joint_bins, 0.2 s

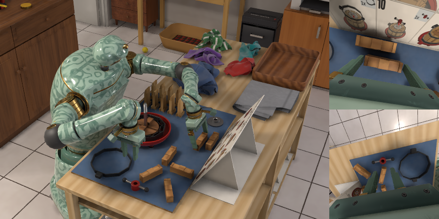R joints 142 61 -94 93 -132 146 66, 536 -371 191, 0 1 -100, -100 0 0, 35. L joints 115 9 -85 74 -137 110 28, 664 19 45, 26 1 -97, -1 -100 -1, 110. Torso joints 117. Base. Camera 1235 -1454 1297, -37 73 -57, 89 46 1

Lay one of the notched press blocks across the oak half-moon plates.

128 128 128 128 128 128 128 82 124 128 127 128 126 125 130 255 128 128 128 128
